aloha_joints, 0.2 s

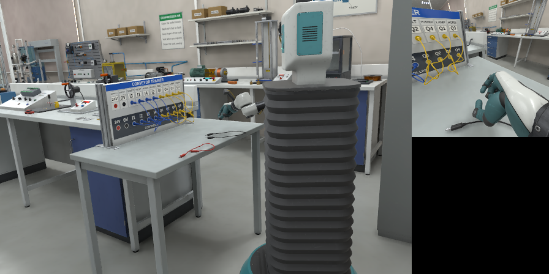R joints -22 31 94 -37 -47 136, 382 -499 869, 67 -8 -74, 9 -98 19, 8, tips 18 31 106, 18 64 108, 7 43 74, -10 40 66, -21 39 60. Torso joints 432. Base. Camera 238 1453 1256, 11 -96 -25, -99 -10 -6
[-0.379, 0.549, 1.642, -0.647, -0.819, 2.377, 0.08, 0.018, 0.031, 0.106, 0.018, 0.064, 0.108, 0.007, 0.043, 0.074, -0.010, 0.040, 0.066, -0.021, 0.039, 0.060, 0.432, 0.000, 0.000, 0.000]

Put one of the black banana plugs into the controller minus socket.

[-0.386, 0.594, 1.674, -0.461, -0.763, 2.159, 0.09, 0.018, 0.030, 0.106, 0.018, 0.063, 0.108, 0.007, 0.043, 0.074, -0.010, 0.040, 0.066, -0.021, 0.039, 0.060, 0.432, 0.000, 0.000, 0.000]
